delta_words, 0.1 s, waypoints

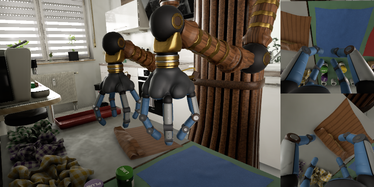R -95 251 710, 0 100 0, 43 0 -90, 109, tips 0 -65 179, 64 0 179, 0 64 179, -64 0 179. L 65 222 481, 0 100 0, 99 0 -15, 40, tips 0 30 179, 30 -1 179, 0 -30 179, -30 0 179. Base. Camera 1100, -1 22 98, 100 5 0

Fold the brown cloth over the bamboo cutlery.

R right 3 down 2 near 3 cw 4 open 21t500490500i511500500m500511500r489500500 L right 1 open 1i500500500m500500500r500500500
